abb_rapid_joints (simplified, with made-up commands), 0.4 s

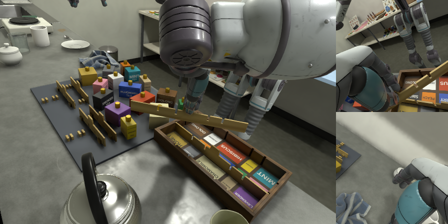R joints 19 68 12 108 66 -80 13, 591 -572 1163, 0 0 -100, 100 0 0, 119, tips 21 -14 152, 30 130 154, 6 130 155. L joints 90 38 -86 74 123 -99 -107, 660 179 1047, -8 -7 -99, 82 56 -10, 0, tips 22 -47 153, 33 -67 154, 9 -67 154. Torso joints 554. Base. Camera 1029 478 1339, -57 -59 -56, -76 64 10
T_ROB_R: MoveAbsJ [18.7,68.2,11.9,108.5,65.7,-79.5,13.1], v10, fine, tool0;
T_ROB_R: g_MoveTo 119.0;
T_ROB_R: Set_thumb [21.3,-13.6,151.9];
T_ROB_R: Set_index [29.9,129.6,153.6];
T_ROB_R: Set_middle [5.8,130.3,154.5];
T_ROB_L: MoveAbsJ [89.6,37.8,-85.7,74.5,123.4,-98.8,-107.2], v10, fine, tool0;
T_ROB_L: g_MoveTo 0.0;
T_ROB_L: Set_thumb [21.6,-47.0,152.6];
T_ROB_L: Set_index [33.3,-67.1,154.5];
T_ROB_L: Set_middle [8.9,-66.7,153.9];
Set_torso [554.1];
Set_base [0.0,0.0,0.0];

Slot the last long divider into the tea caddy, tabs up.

T_ROB_R: Set_thumb [21.2,-13.5,151.9];
T_ROB_L: MoveAbsJ [90.5,39.1,-87.8,77.9,119.3,-108.6,-120.6], v150, fine, tool0;
T_ROB_L: Set_thumb [22.5,-55.4,149.9];
T_ROB_L: Set_index [32.6,-62.7,153.0];
T_ROB_L: Set_middle [8.3,-64.1,153.1];
Set_base [-0.1,-0.1,0.0];
